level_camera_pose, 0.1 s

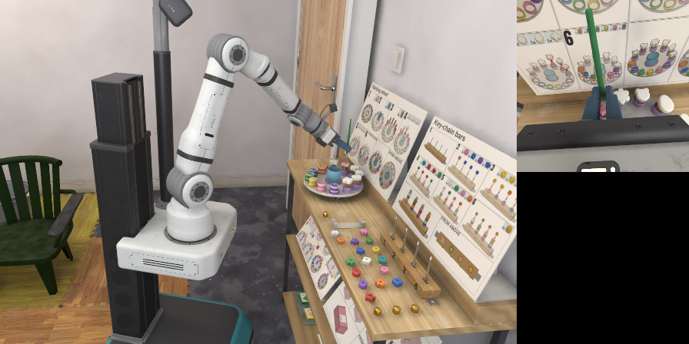R 335 516 1393, 82 57 10, 12 0 -99, 8. Base. Camera 655, 1 41 91, 100 -2 0
R584629598582557510512500401008 B500500500

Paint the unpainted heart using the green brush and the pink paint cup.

R582629598581557510512500401000
